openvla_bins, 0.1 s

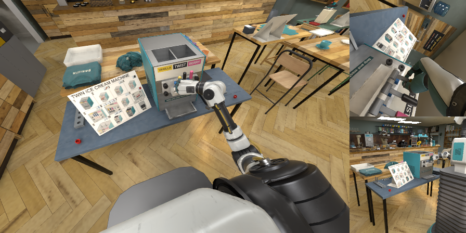R 25 -179 662, -33 -53 78, -93 31 -19, 1, tips 16 35 124, 16 57 125, 6 45 63, -10 43 56, -22 42 51. Base. Head -20 52. Camera 1450, 1 -60 -80

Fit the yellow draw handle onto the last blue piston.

128 128 128 128 129 128 0 128 128 128 128 128 128 128 128 128 128 128 128 128 128 128 128 128 128 128 128
